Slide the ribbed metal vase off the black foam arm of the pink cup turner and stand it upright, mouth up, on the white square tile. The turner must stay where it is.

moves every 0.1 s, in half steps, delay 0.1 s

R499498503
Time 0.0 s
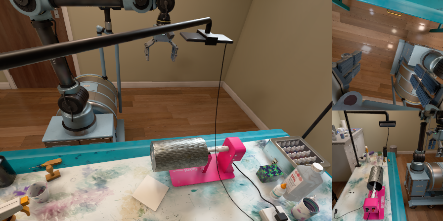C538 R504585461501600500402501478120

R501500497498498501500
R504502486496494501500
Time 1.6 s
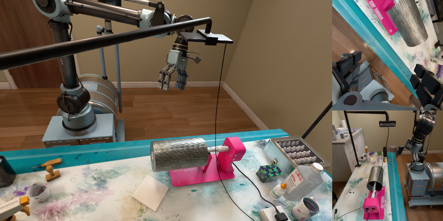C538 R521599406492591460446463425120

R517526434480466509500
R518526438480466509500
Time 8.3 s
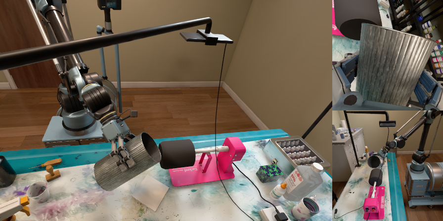C538 R493629337566555449476451416114

R521486488510498462500
R521488486511496464500
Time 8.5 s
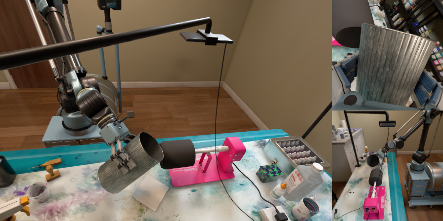C538 R495628335573547451470458415114

R521490486511496464500
R522490486510496462500
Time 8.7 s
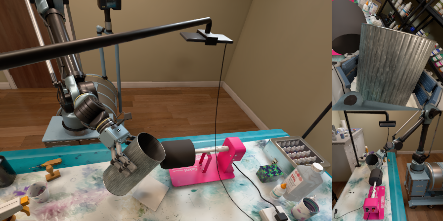C538 R497627333580539454466465412114

R523492487512496462500
R521494488513496464500
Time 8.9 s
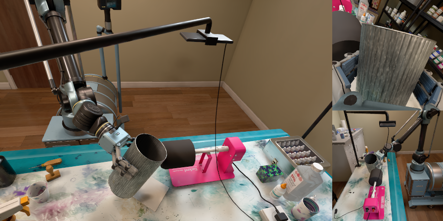C538 R499627332584532455464471411114

R521498488511496464500
R521500488511496464500
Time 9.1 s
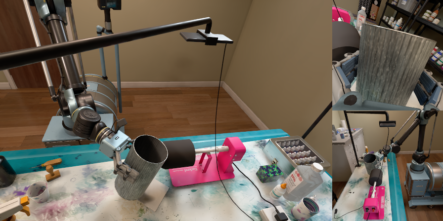C538 R501627331588523458462481410114

R521506488511496464500
R517514490509496467500
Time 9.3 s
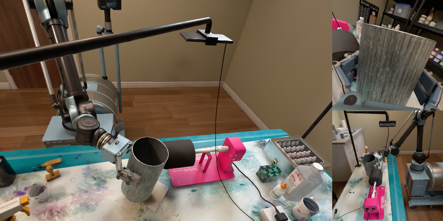C538 R504628329591510460461491408114

R513526493506498475500
R508534497504498486500
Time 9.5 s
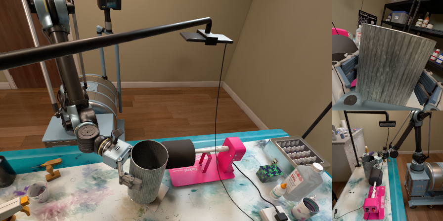C538 R505630328592502461461498408114

R504532501502498495500
R502524499
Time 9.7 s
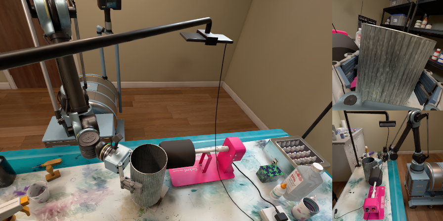C538 R505634328592500462462500408114

hold
R499500503
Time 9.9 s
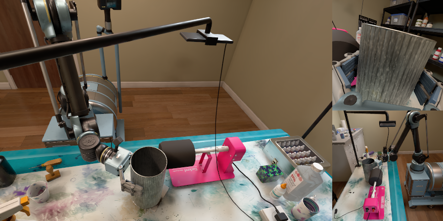C538 R506636327592500462462500408114

hold
hold
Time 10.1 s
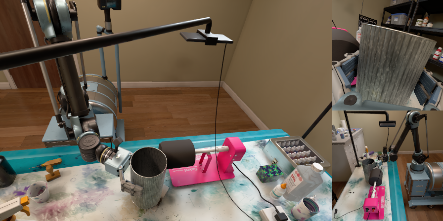C538 R505636328592500462462500408114

R501496502
R502498506
R505500509
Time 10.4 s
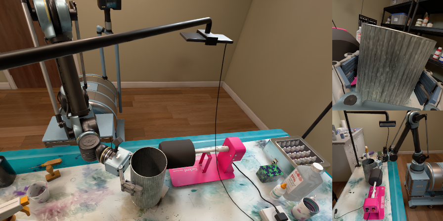C538 R506636328592500462462500408114

R506502511
R505504509
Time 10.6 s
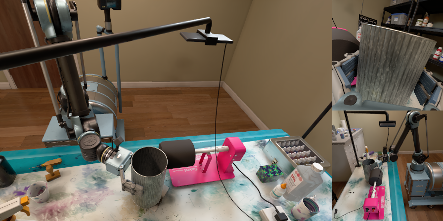C538 R506637329592500462462500408114

R504506505
R501506502
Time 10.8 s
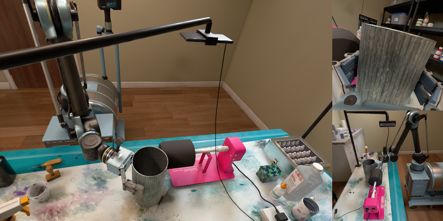C538 R506638329592500462462500408114

R499498503
hold
R501498502
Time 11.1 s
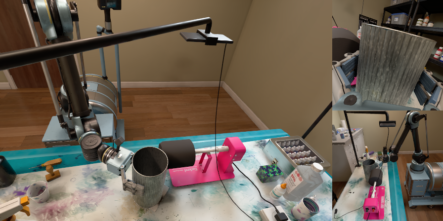C538 R506638329592500462462500408114

hold
hold
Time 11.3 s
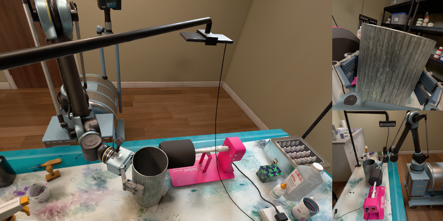C538 R506638329592501462462500408114

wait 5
R499498503500500500510
hold
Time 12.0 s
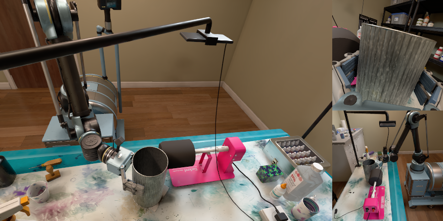C538 R506638329592501462462500408115

hold
hold
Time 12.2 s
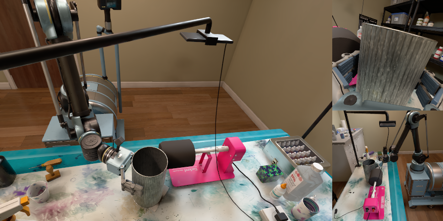C538 R506638329592501462462500408120

hold
R495496504
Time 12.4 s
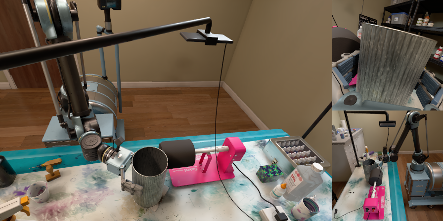C538 R506638329592501462462500408120

R487496507
R475496513499500498500
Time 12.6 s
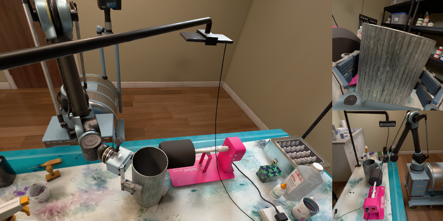C538 R505638330592501462462500408120

R460494519
R445490524
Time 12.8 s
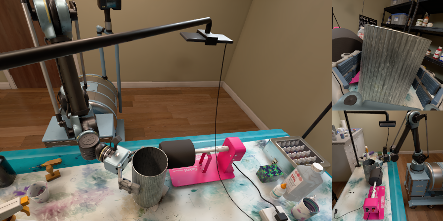C538 R503638331592500462462500408120

R436486529
R430478531
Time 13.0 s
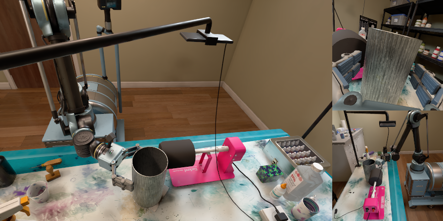C538 R495636334592500462462500408120

R424468536
R427464533
